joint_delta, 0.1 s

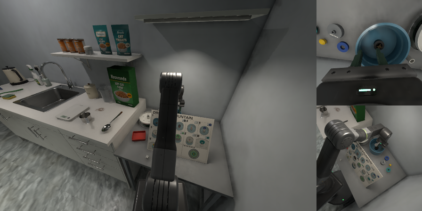R joints 6 55 57 0 68 -4, 693 -128 125, 0 0 -100, 3 100 0, 40. Torso joints 460. Base. Camera -79 4 720, 82 4 -57, 5 -100 0

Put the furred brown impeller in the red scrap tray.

R479508483500509602500 B500500500
